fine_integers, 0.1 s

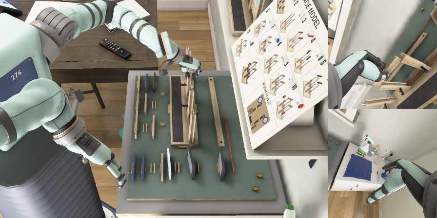R 431 -54 453, 0 0 -100, 100 0 0, 81, tips 13 -10 103, 18 89 104, 3 90 105. L 340 537 207, -5 23 -97, -86 -50 -7, 3, tips 12 -30 104, 18 -45 105, 3 -45 106. Base. Camera 746 -316 1106, -34 56 -76, 85 53 0
43067,-5423,45343,22202,22203,16,8060,1260,-1033,10330,1784,8897,10429,338,8961,10529,33982,53746,20715,-25691,14595,2414,271,1205,-2977,10411,1842,-4502,10511,313,-4514,10575,0,0,0

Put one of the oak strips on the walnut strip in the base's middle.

43055,-5419,45344,22203,22207,15,8060,1258,-1031,10331,1785,8896,10429,337,8961,10529,33984,53715,20123,-25818,14657,2151,0,1334,-4275,9946,1674,-3667,10229,345,-3964,10304,14,-14,0
